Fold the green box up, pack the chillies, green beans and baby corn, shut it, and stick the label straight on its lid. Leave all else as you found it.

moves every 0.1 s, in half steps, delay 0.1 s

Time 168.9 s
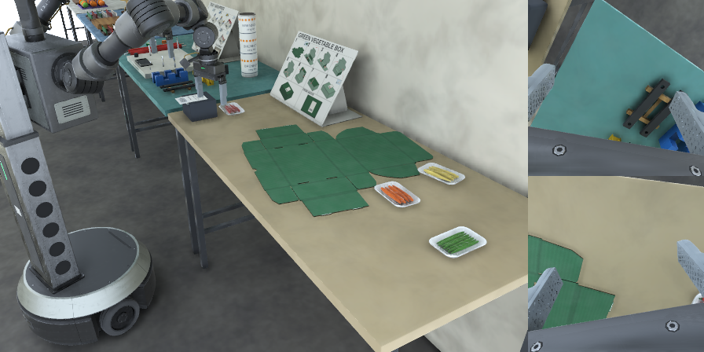C529 R450634627500600500427500568110e421552573 L389620731500600500427500568110e319537722

hold
R500494500 L500494500
R500482500e500482500 L500482500e500482500
R500464500e500464500 L500464500e500464500
R498448499e500450500 L498448499e500450500
R498440499e496446501 L498442499e497448497
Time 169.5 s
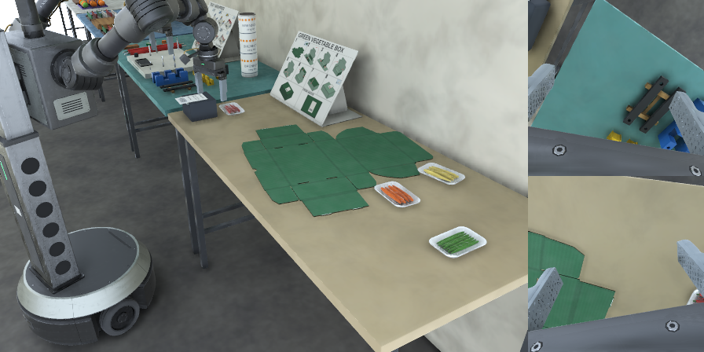C529 R450629627500600500427500568110e421549573 L389616731500600500427500568110e319534721

R497442501e496448501 L500444500e499450497
R500450500e499452502 L499450502e500452500
R500454500e500454500 L500454500e499452502
R500460500e503456499 L500458500e501454503
R500470500e504464499 L498470499e503460503
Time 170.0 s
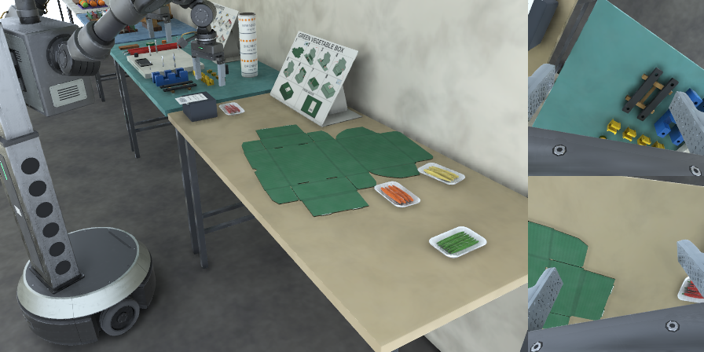C529 R450616627500600500427500568110e421537573 L389603731500600500427500568110e319522721

hold
hold
hold
L502498501
hold
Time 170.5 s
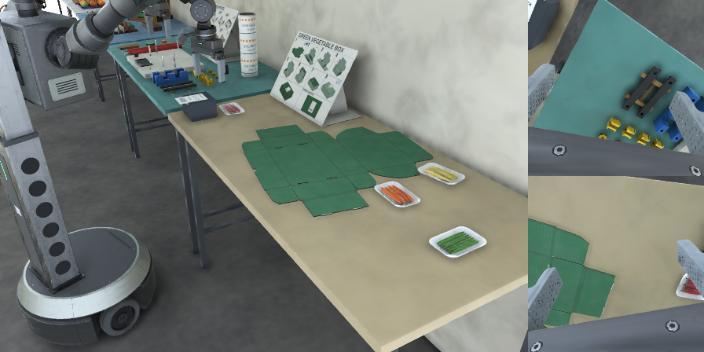C529 R450614627500600500427500568110e421532573 L389601731500600500427500568110e319517722

hold
B498500497
B495500489
B490500479
B486500469
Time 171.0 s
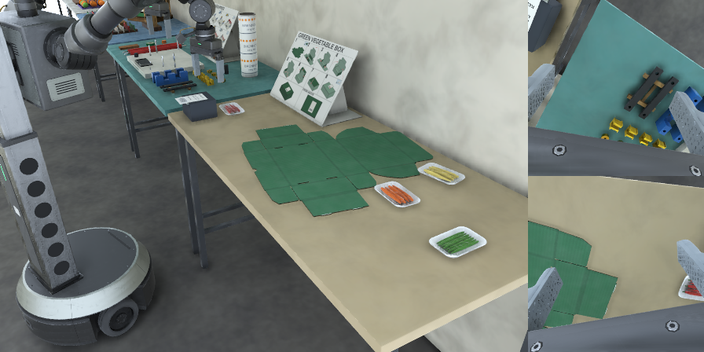C529 R449614624500600500428500570110e420532571 L390601729500600500428500570110e319517721

B481501461
R497498495 L499498496 B477501452
B473501444
R497498497 L499498497 B470502438
B466502430
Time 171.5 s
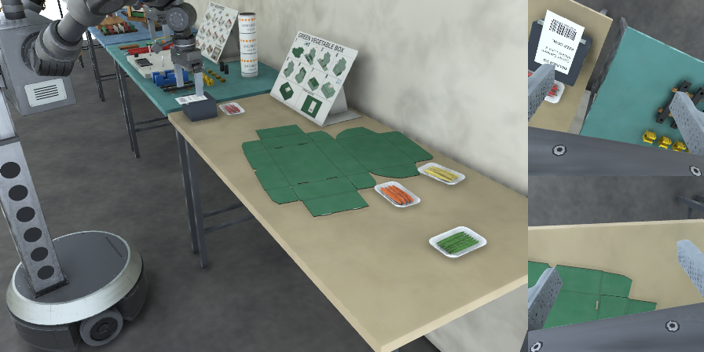C529 R436614591500600500440500580110e401532547 L395601704500600500440500580110e323517709

R497498497 L497498497 B464502425
B461503422
R496498499 B460503416
L498498499 B459503416
B458503415
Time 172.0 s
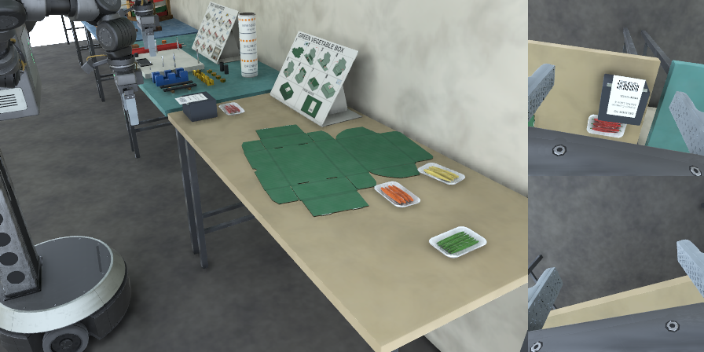C529 R401614541500600500465500594110e357532509 L393600661500600500465500594110e326517686

B458504414
B458504413
B460504417
B461503423
B462503424
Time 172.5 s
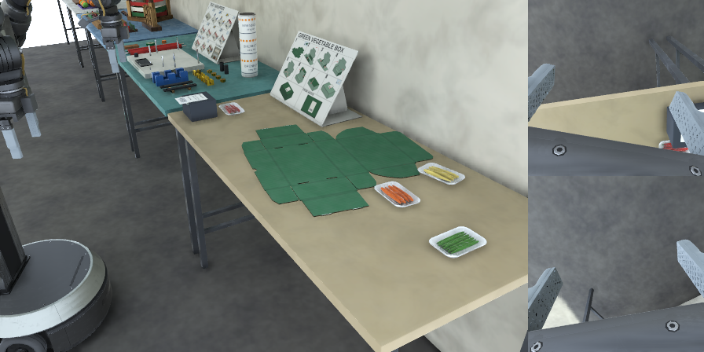C529 R348614499500600500495500600110e296532482 L377600616500600501495499600110e321517660

B465503429
B468503433
B472502443
R504500501 L501500503 B475502452
B479502459
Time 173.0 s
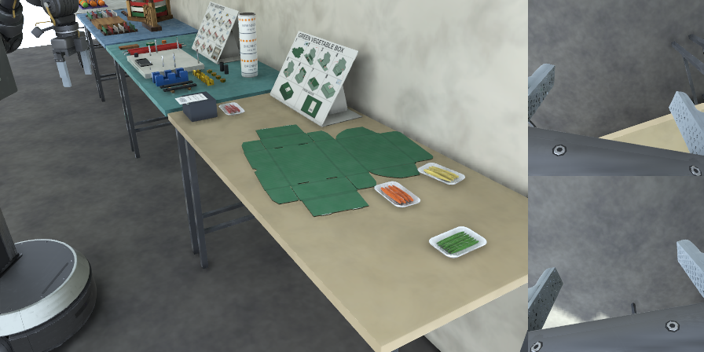C529 R299614479500600500519500598110e243532475 L355600586500600501519499598110e311517641

B484501466
R503500503 L503502503 B488501474
R504500501 B492501483
R506500502 L506502502
L503500503 B503501497
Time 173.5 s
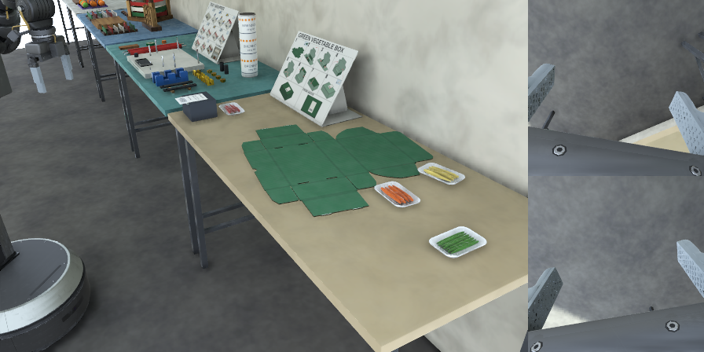C529 R279614475500600500528500596110e219532476 L344600576500600500528500596110e305517634

B511501499
B518501498
B525501495
B532500494
B539500493
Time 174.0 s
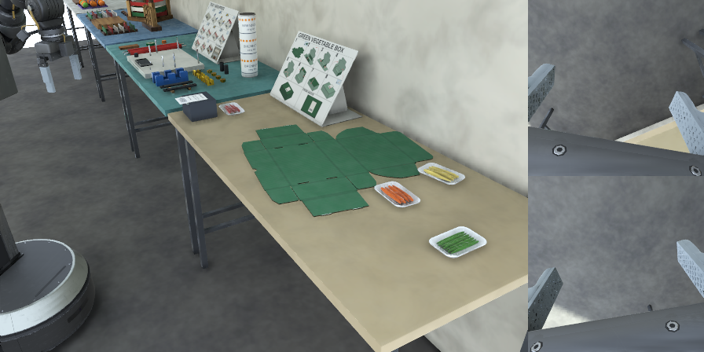C529 R289614474500600500527500596110e226532474 L353600575500600500527500596110e311517634

B545500494
B551500495
B556500495
B561500496
B566499496
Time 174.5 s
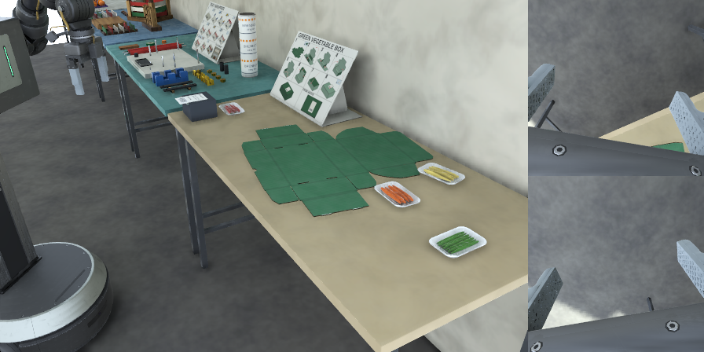C529 R313614467500600500527500596110e249532468 L377600568500600500527500596110e334517627

B569499496
B572499497
B574499499
B577499499
B577499500
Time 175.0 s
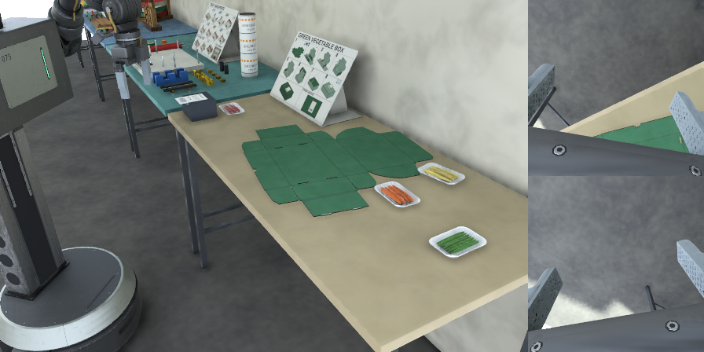C529 R347614456500600500528500596110e282532458 L412600557500600500528500596110e368517617

B577499500
B577499501
R500500500 B575499501
B572499502
B570500502
